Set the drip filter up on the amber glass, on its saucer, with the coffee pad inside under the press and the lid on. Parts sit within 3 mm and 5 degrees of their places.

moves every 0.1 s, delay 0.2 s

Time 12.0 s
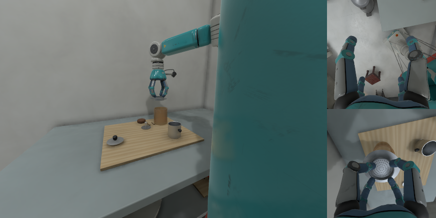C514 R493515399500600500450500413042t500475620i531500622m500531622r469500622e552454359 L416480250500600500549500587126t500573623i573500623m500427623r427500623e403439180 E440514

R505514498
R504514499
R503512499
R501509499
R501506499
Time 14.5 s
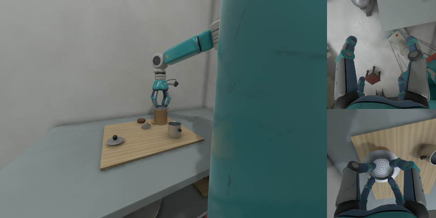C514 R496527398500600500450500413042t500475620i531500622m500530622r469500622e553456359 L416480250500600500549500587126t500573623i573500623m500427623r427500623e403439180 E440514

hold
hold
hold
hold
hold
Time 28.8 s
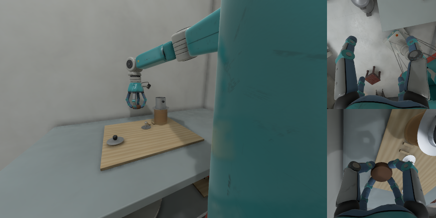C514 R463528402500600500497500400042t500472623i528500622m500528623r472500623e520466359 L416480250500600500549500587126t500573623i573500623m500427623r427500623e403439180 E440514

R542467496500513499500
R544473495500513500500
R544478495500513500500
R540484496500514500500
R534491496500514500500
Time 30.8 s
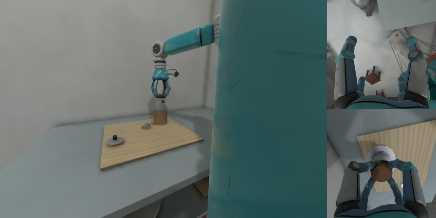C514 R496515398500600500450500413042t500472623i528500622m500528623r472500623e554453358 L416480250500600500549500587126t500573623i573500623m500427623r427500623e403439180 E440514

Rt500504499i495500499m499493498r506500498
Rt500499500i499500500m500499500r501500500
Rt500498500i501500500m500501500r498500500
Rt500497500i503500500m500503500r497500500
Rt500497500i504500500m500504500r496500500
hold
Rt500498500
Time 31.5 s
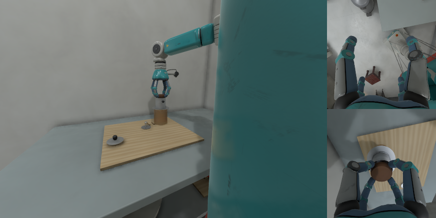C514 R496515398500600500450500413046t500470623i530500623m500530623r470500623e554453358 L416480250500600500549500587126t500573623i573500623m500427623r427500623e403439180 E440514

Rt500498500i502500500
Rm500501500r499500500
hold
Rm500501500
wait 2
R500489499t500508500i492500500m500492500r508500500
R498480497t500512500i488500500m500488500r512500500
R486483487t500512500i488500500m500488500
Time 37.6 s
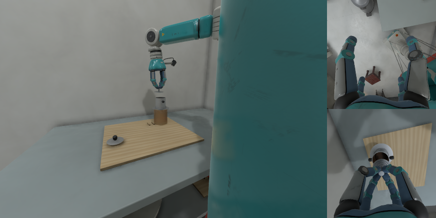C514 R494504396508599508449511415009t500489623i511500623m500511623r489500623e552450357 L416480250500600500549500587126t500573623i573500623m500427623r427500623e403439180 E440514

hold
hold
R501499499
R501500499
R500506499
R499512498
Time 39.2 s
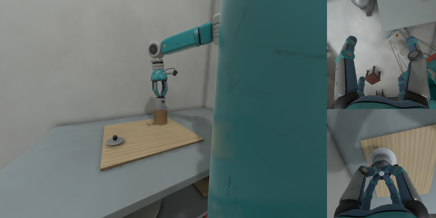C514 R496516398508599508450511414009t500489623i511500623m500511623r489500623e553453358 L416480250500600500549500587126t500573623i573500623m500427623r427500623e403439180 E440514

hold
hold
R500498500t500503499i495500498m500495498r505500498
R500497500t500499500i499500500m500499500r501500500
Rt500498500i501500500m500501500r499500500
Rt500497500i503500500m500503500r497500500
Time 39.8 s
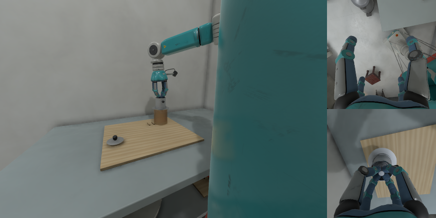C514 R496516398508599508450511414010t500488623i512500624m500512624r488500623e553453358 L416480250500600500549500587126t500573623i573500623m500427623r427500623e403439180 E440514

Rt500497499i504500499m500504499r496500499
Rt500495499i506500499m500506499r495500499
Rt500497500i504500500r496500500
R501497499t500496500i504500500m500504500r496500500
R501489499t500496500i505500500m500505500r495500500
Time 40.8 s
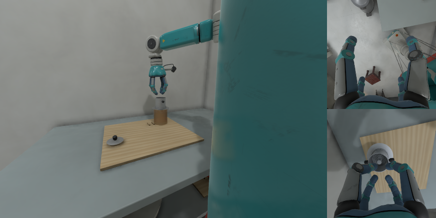C514 R492511394507600507450510414030t500478623i521500623m500522623r479500623e553451358 L416480250500600500549500587126t500573623i573500623m500427623r427500623e403439180 E440514

R471518462499500502500
R471518461498500502500
R472520462
R472520463498500501500
R472520463
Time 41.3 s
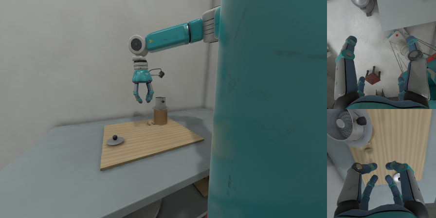C514 R476519373504600505450506414030t500478623i522500623m500522623r479500623e544451359 L416480250500600500549500587126t500573623i573500623m500427623r427500623e403439180 E440514

R473520464499500502500
R474520466499500502500e470504498
R476520469498500502500
R480518474
R485517479499500502500
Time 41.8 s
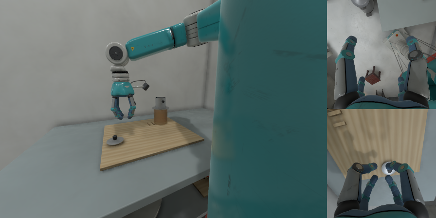C514 R461531354502600502450503414030t500478623i522500623m500522623r479500623e529454359 L416480250500600500549500587126t500573623i573500623m500427623r427500623e403439180 E440514

R492516487499500501500
R497513494499500501500
R499507499
R501502500
hold
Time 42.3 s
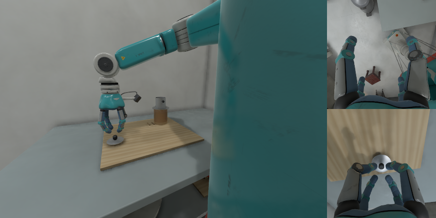C514 R455539346500600500450500413030t500478623i522500623m500522623r479500623e520458358 L416480250500600500549500587126t500573623i573500623m500427623r427500623e403439180 E440514

hold
R499506500i499500500
R498514500t500503499i494500498m500495498r505500498
R499516500t500502500i499500500m500499500r501500500
R500513499t500503499i496500498m500496499r504500499
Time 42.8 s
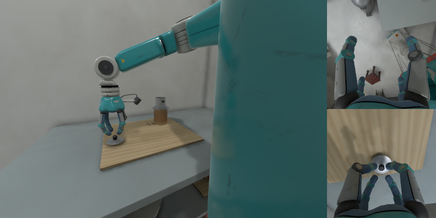C514 R454543346500600500450500413030t500478623i521500623m500522623r479500623e519459358 L416480250500600500549500587126t500573623i573500623m500427623r427500623e403439180 E440513

R501506499t500505498i492500497m500492497r508500497
Rt500501500i498500500m500499500r501500500
Rt500498501i503500501m500503501r497500501
Ri506500502
Rt500502501i499500501m500499501r501500501
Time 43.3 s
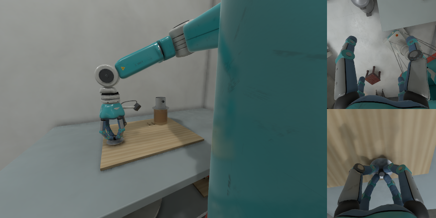C514 R454547346500600500450500413019t500483622i515500621m500516621r485500621e517462358 L416480250500600500549500587126t500573623i573500623m500427623r427500623e403439180 E440514

Ri497500501m500497501r503500501
Rt500504501
Rt500505500i495500500m500496500r504500500
Rt500505500i495500500m500495500r505500500
Rt500506500i495500500m500495500r505500500
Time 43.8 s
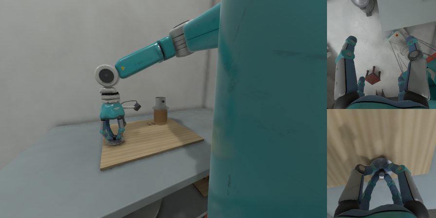C514 R454547346500600500450500413020t500483623i516500623m500517623r483500623e518462358 L416480250500600500549500587126t500573623i573500623m500427623r427500623e403439180 E440514

Rt500505500i495500500m500495500r505500500
Rt500502499i496500498m500496498r504500498
Rt500505496i491500495m500491495r509500495
Rt500509494i486500492m500486492r513500492
R501497500i486500492
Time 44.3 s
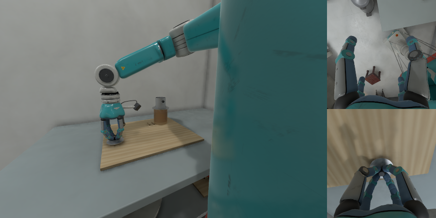C514 R454547346500600500450500413012t500488624i513500624m500514624r487500624e518462358 L416480250500600500549500587126t500573623i573500623m500427623r427500623e403439180 E440514

R501489501
R503481503m500488493
R511474512i487500493
R520469523
R526467531
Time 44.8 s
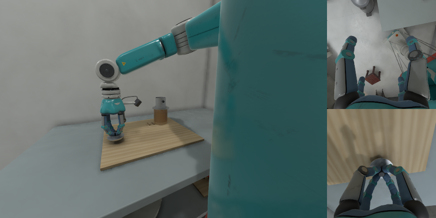C514 R455542348500600500450500413011t500488623i512500623m500513623r488500623e519460358 L416480250500600500549500587126t500573623i573500623m500427623r427500623e403439180 E440514

R528467534
R529468535
R529470536
R529470536e528491497
R529470535e525491496
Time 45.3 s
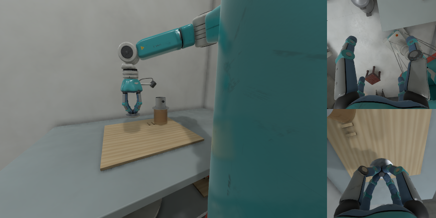C514 R469526365500600500450500414011t500488623i512500623m500513623r488500623e537454360 L416480250500600500549500587126t500573623i573500623m500427623r427500623e403439180 E440514

R530470536
R530471536
R528473535
R527476533
R524483529500500500500
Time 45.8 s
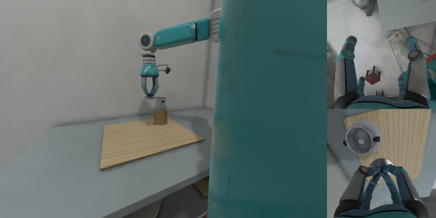C514 R485510385500600500450500414011t500488623i512500623m500513623r488500623e551451358 L416480250500600500549500587126t500573623i573500623m500427623r427500623e403439180 E440514

R521490524
R514500516
R507507509
R503506503
hold
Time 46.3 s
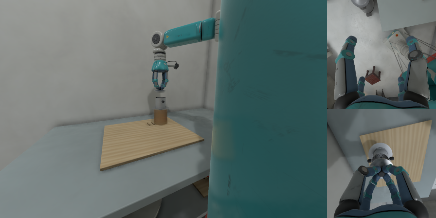C514 R496506398500600500450500414011t500488623i512500623m500513623r488500623e555451357 L416480250500600500549500587126t500573623i573500623m500427623r427500623e403439180 E440514

hold
hold
R500505500
R500512500
R500513499
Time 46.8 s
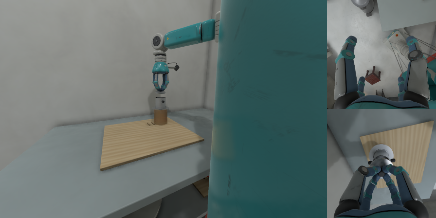C514 R496507399500600500450500414011t500488623i512500623m500513623r488500623e555451357 L416480250500600500549500587126t500573623i573500623m500427623r427500623e403439180 E440514

R501509499
R501506499
R501504499
hold
hold
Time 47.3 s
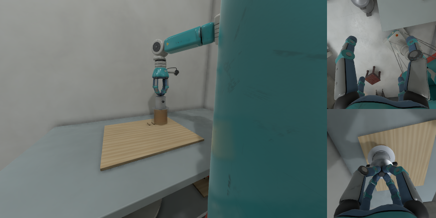C514 R496513398500600500450500414011t500488623i512500623m500513623r488500623e555453358 L416480250500600500549500587126t500573623i573500623m500427623r427500623e403439180 E440514

hold
Rt500504498i493500496m500494497r506500497
R501498500t500501500i499500500m500499500r501500500
R500497500t500498500i501500500m500501500r499500500
R500495500t500497500i503500500m500503500r497500500
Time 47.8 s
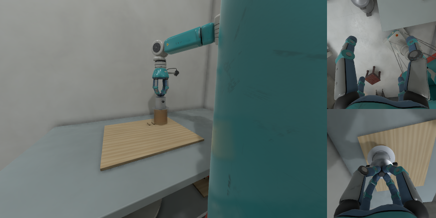C514 R496514398500600500450500414011t500488623i512500623m500513623r487500623e555453358 L416480250500600500549500587126t500573623i573500623m500427623r427500623e403439180 E440514

R501488499t500496499i504500499m500504499r496500499
R501479498t500492500i509500500m500508500r492500500
R503467495t500485500i516500500m500516500r484500500
R506461488t500483500i518500500m500517500r483500500
R512468473t500487500m500513500r487500500
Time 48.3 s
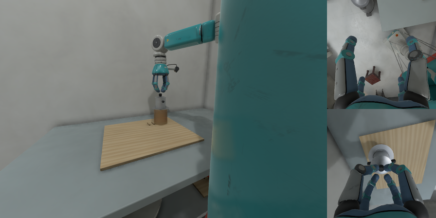C514 R496509398500600500450500414020t500483623i516500623m500517623r483500623e555452357 L416480250500600500549500587126t500573623i573500623m500427623r427500623e403439180 E440514

R518479460
R521488455
R520493456
R517495462
R514496469
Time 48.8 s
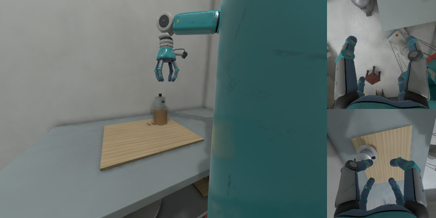C514 R503495383500600501449500414054t500466623i534500623m500534623r467500623e567450353 L416480250500600500549500587126t500573623i573500623m500427623r427500623e403439180 E440514

R510497476
R507497482
R504498491
hold
R501499500
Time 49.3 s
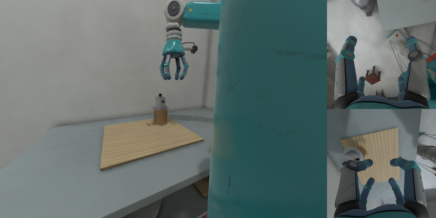C514 R509494366500600500449500414054t500466623i534500623m500534623r466500623e578451348 L416480250500600500549500587126t500573623i573500623m500427623r427500623e403439180 E440514

hold
hold
hold
hold
hold
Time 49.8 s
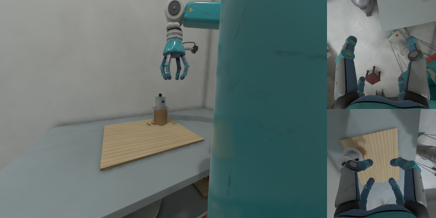C514 R510494366500600500449500414054t500466623i534500623m500534623r466500623e578451348 L416480250500600500549500587126t500573623i573500623m500427623r427500623e403439180 E440514

R500499499
hold
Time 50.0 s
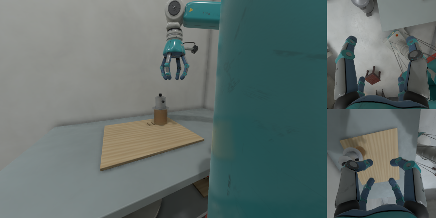C514 R510494366500600500449500414054t500466623i534500623m500534623r466500623e578451348 L416480250500600500549500587126t500573623i573500623m500427623r427500623e403439180 E440514

hold
hold
R501499500
done
